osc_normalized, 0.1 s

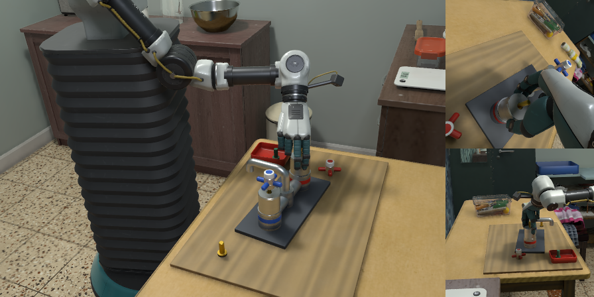R 522 -303 100, -1 1 -100, 4 -100 -1, 44, tips 15 15 125, 24 73 126, 6 74 126, -10 40 66, -21 39 60. Base. Camera 512 -1253 682, -16 85 -50, 99 15 -7

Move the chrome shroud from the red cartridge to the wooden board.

[0.000, 0.000, 0.000, 0.000, 0.000, 0.000, 0.44, 0.003, 0.037, -0.007, -0.005, -0.012, -0.009, 0.000, -0.014, -0.007, 0.000, 0.000, -0.010, 0.002, 0.000, -0.009, 0.000, 0.000, 0.000]
